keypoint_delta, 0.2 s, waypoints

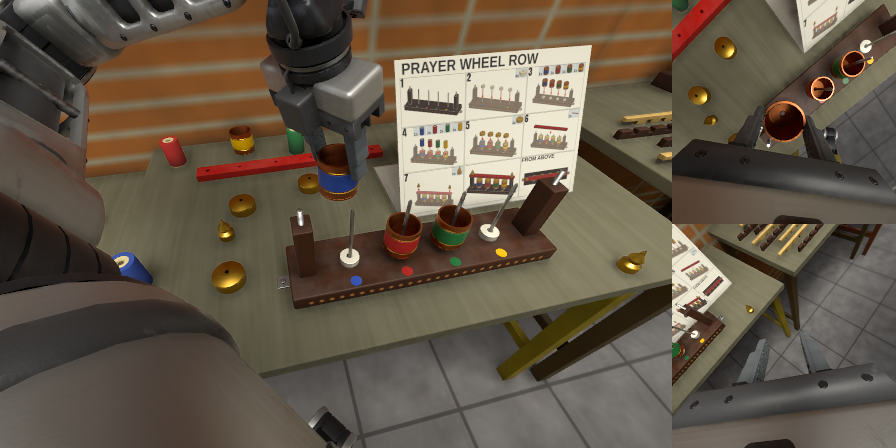R 497 153 3, 35 71 61, 87 0 -50, 43. L 3 205 305, 17 96 21, 76 1 -65, 52. Base. Head 38 47. Camera 1170, 0 73 69, 100 0 0

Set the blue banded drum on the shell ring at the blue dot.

R500499499500501501500501501 L516500481498500504504500497 B500500500
